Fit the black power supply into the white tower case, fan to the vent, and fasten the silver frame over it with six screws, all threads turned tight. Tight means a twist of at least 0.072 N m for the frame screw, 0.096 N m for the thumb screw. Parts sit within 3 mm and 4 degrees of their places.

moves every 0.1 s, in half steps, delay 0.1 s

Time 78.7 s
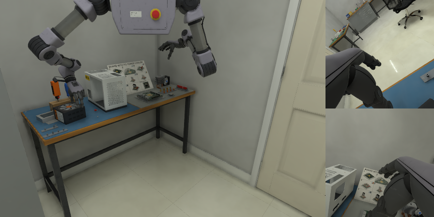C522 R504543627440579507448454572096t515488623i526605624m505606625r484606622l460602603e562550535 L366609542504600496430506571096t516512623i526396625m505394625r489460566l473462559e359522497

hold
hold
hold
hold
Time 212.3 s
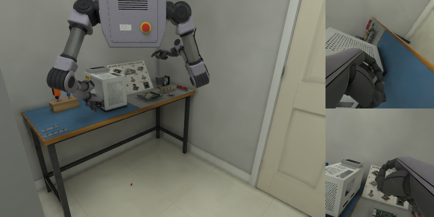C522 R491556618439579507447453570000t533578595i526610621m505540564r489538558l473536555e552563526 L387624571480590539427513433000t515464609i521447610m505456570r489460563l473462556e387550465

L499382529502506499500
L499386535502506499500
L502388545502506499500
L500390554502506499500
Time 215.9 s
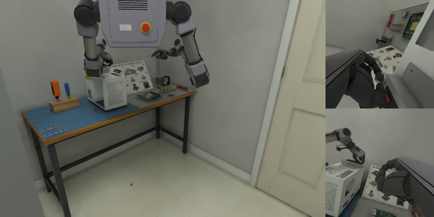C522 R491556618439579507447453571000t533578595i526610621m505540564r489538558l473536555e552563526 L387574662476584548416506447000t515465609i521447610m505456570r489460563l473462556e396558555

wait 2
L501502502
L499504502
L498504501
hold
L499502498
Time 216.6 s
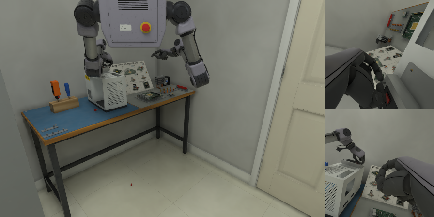C522 R491556618439579507447453571000t533578595i526610621m505540564r489538558l473536555e552563526 L387574662476584548416506447000t515465609i521447610m505456570r489460563l473462556e396558555

L500502500
L500504500
Lm500500501r500500501l500500501
Li500502499
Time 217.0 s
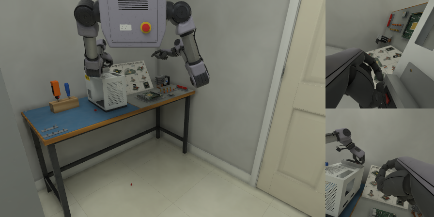C522 R491556618439579507447453570000t533578595i526610621m505540564r489538558l473536555e552563526 L387574662476584548416506447000t515464609i521447610m505456571r489460563l473462557e396558555

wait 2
Lt500499500i500501500
Lt500501500i500501500
Li500499500
hold
Lt500502500i500498500
Lt500502500i500498500
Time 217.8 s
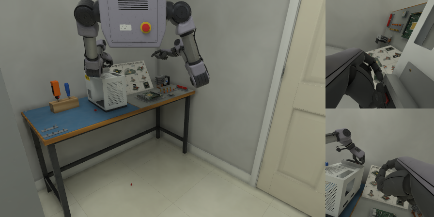C522 R491556618439579507447453571000t533578595i526610621m505540564r489538558l473536555e552563526 L387575662476584548416506447000t515466609i522446610m505456571r489460564l473462557e396558555

Lt500505500i500494500
Lt501505500i501492500m500500502r500500501l500500501
Lt501503500r500500502l500500502
Lm500500502
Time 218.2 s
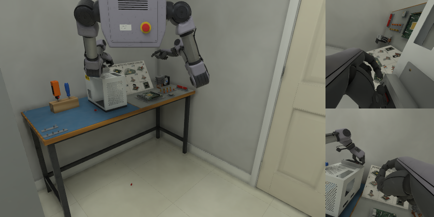C522 R491556618439579507447453570000t533578595i526610621m505540564r489538558l473536555e552563526 L387575662476584548416506447008t516470609i522438610m505457573r489460564l473462558e396558555

Lt500499500
Lm500500501r500500501
L500494500
L500482500
L496476493502492499500
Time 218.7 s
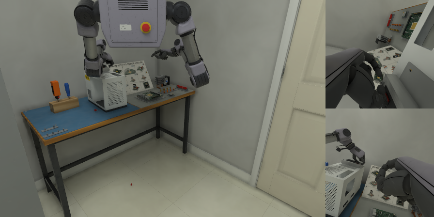C522 R491556618439579507447453571000t533578595i526610621m505540564r489538558l473536555e552563526 L387572662476584548416506446008t516470609i522437610m505457574r489460566l473462559e396558555

L492480477502478499500
L483492451501462498500
L471502423503446497500
L462512403504440499500
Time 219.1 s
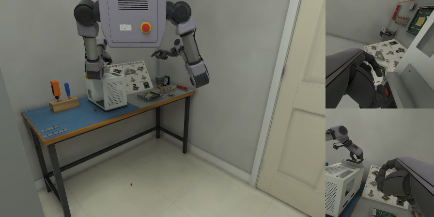C522 R491556618439579507447453570000t533578595i526610621m505540564r489538558l473536555e552563526 L382571650464584540436509424008t516470609i522437610m505456574r489460566l473462559e400563546

L457518393504436499500
L455520394503436497500
L455522394503436497500
L453526393502434499500
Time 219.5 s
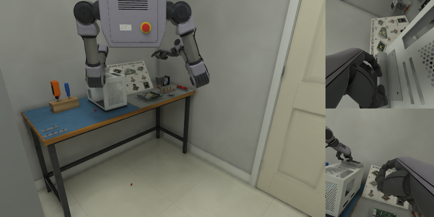C522 R491556618439579507447453570000t533578595i526610621m505540564r489538558l473536555e552563526 L373575630453584526470512405008t516470609i522437610m505456574r489460566l473462559e407569526

L456528396502434499500
L454530398502434499500
L454532398502434499500
L452536399502434499500
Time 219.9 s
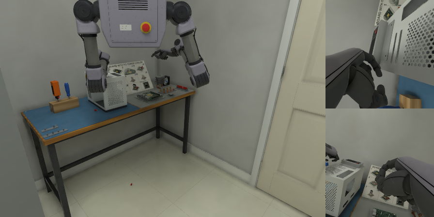C522 R491556618439579507447453570000t533578595i526610621m505540564r489538558l473536555e552563526 L364580608447585504516514402008t516470609i522437610m505456574r489460566l473462559e412569510

L454538398503434497500
L453540403503434497500
L453542401502432499500
L454544405500434500500
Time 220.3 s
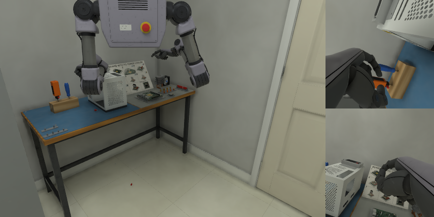C522 R491556618439579507447453571000t533578595i526610621m505540564r489538558l473536555e552563526 L355588587452586482558516420008t516470609i522437610m505456574r489460566l473462559e408568498

L453548403501434498500
L451552401501434498500
L451556401501434498500
L452560405501434498500
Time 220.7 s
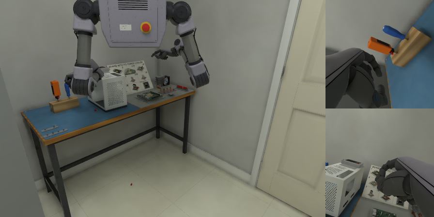C522 R491556618439579507447453570000t533578595i526610621m505540564r489538558l473536555e552563526 L345600563468588464590516460008t516470609i522437610m505457574r489460566l473462559e398565491

L452566405501434498500
L452572405501434498500
L457578410501436498500
L459588418501438498500
